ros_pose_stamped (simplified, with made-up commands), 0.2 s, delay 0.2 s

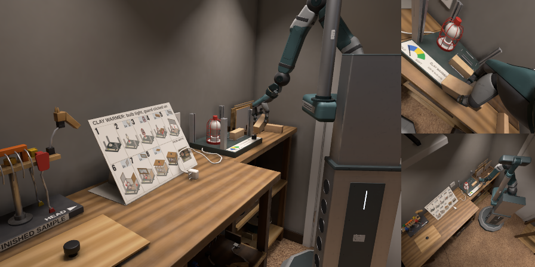R 252 369 131, -5 -8 -100, 50 86 -10, 19, tips 14 20 124, 15 65 125, 6 44 63. Base. Camera -1246 591 471, 96 5 -27, 6 -100 0
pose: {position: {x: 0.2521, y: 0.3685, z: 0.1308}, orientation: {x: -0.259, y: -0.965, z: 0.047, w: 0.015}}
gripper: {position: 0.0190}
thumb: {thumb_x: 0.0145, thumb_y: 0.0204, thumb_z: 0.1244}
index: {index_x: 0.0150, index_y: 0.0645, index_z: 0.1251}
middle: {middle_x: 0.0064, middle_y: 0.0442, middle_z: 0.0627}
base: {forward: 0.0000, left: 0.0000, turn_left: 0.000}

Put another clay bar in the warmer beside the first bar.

pose: {position: {x: 0.2615, y: 0.4643, z: 0.1414}, orientation: {x: -0.200, y: -0.978, z: 0.056, w: 0.001}}
gripper: {position: 0.0045}
thumb: {thumb_x: 0.0174, thumb_y: 0.0364, thumb_z: 0.1214}
index: {index_x: 0.0174, index_y: 0.0488, index_z: 0.1203}
middle: {middle_x: 0.0064, middle_y: 0.0452, middle_z: 0.0627}
